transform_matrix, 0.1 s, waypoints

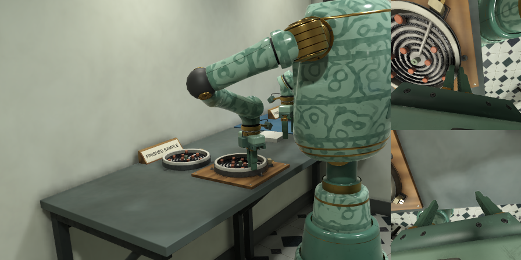R 260 -242 97, -1 -1 -100, -2 -100 1, 90. L 293 67 48, 0 0 -100, -81 59 0, 9. Base. Camera -312 1421 551, 51 -83 -23, -86 -51 -7
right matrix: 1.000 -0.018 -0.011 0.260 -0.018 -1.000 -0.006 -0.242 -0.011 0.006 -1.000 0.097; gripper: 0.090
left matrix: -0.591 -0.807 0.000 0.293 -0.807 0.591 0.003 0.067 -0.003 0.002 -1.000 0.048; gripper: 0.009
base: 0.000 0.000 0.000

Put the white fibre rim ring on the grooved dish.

right matrix: 1.000 -0.005 -0.012 0.260 -0.005 -1.000 -0.008 -0.242 -0.012 0.008 -1.000 0.097
left matrix: -0.583 -0.813 -0.003 0.293 -0.813 0.583 0.002 0.068 0.000 0.004 -1.000 0.047; gripper: 0.014
base: 0.000 -0.001 0.000
